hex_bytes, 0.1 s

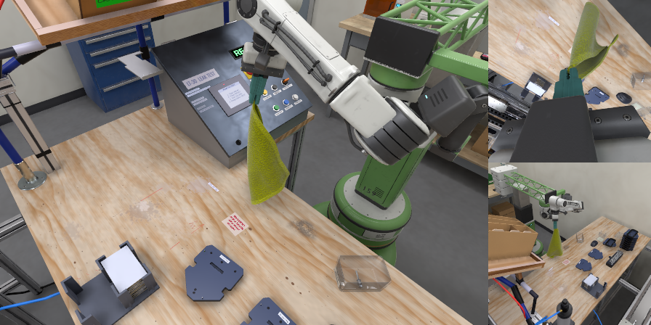R 30 389 632, -18 98 0, 98 18 1, 3. Camera 1701, 1 70 72, 100 -1 0

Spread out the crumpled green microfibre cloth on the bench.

80372490C8227F07FDFEF
